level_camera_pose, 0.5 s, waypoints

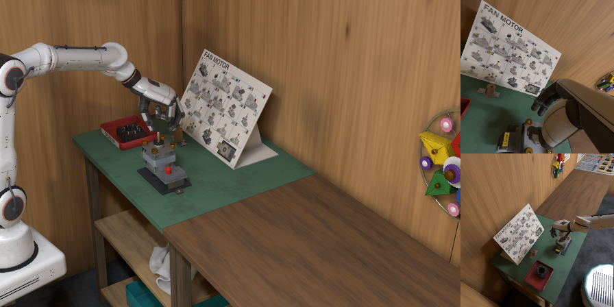R -207 1057 2041, 4 100 2, 98 -5 20, 37, tips 20 38 176, 35 97 178, 9 96 178, -14 58 86, -31 57 78. Camera 1217, 1 49 87, 100 -2 0
R448764760504600502598495520037t500500500i500500500m500500500r500500500l500500500

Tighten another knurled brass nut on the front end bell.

R450755757504600502587496550037t500499500i499499500r500500506l502498506
